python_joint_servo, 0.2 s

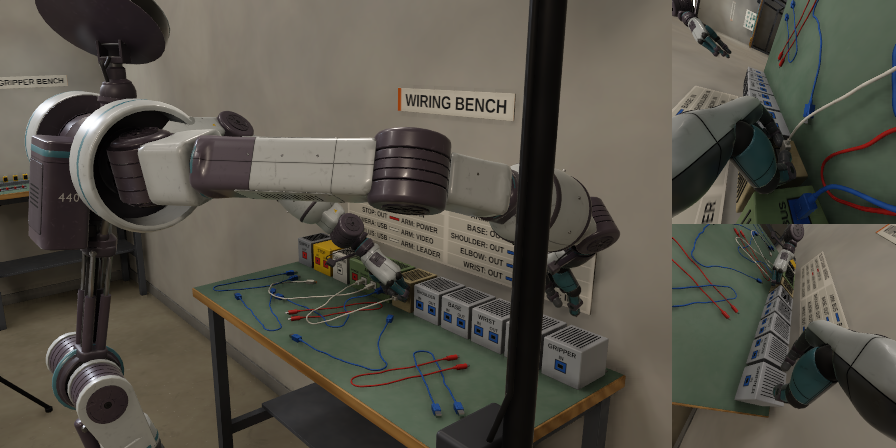R joints 109 64 -123 66 -32 48 72, 759 -583 208, 37 -10 -92, 27 96 0, 14, tips 21 34 153, 23 83 155, 8 54 93. L joints 97 22 -128 78 -21 3 69, 788 -32 41, 55 -7 -83, 7 100 -3, 2, tips 28 -42 133, 27 -72 134, 9 -56 78. Torso joints 557. Base. Camera -370 -1276 739, 58 77 -27, 80 -60 -2
right.servo_j([1.895, 1.113, -2.142, 1.145, -0.555, 0.834, 1.258])
right.gripper.move(0.014)
right.move_thumb(0.021, 0.034, 0.153)
right.move_index(0.023, 0.083, 0.155)
right.move_middle(0.008, 0.054, 0.093)
left.servo_j([1.695, 0.376, -2.239, 1.364, -0.360, 0.058, 1.199])
left.gripper.move(0.002)
left.move_thumb(0.028, -0.042, 0.133)
left.move_index(0.027, -0.072, 0.134)
left.move_middle(0.009, -0.056, 0.078)
torso.move(0.557)
base.move(0.000, 0.000, 0.000)

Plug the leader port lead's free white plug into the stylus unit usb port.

right.servo_j([1.884, 1.103, -2.139, 1.128, -0.547, 0.839, 1.252])
right.move_thumb(0.022, 0.034, 0.153)
right.move_index(0.023, 0.082, 0.155)
right.move_middle(0.008, 0.054, 0.092)
left.servo_j([1.675, 0.365, -2.220, 1.314, -0.363, 0.085, 1.192])
left.gripper.move(0.000)
left.move_thumb(0.028, -0.065, 0.122)
left.move_index(0.032, -0.052, 0.122)
